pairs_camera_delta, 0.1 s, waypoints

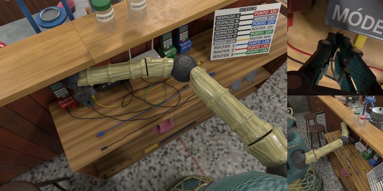R -299 38 1031, 4 48 88, 87 -45 21, 10. Base. Camera 958, -3 -48 -88

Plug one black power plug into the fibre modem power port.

position x=-6 y=-9 z=+5 rotation rx=-0.4 ry=+0.0 rz=+0.0 grip=-10 | base forward=+0 left=+0 turn_left=+0.0
